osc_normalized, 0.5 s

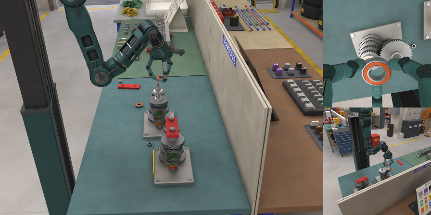R 400 61 256, -1 -1 -100, -77 -64 1, 44, tips 0 -31 152, 26 15 152, -26 15 151. Base. Camera 201 -1336 914, 12 86 -50, 99 -16 -4

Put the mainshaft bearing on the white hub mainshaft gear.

[-0.064, 0.130, -0.033, 0.005, -0.013, 0.037, 0.61, 0.000, 0.000, 0.000, 0.000, 0.000, 0.000, 0.000, -0.006, 0.000, 0.000, 0.000, 0.000]
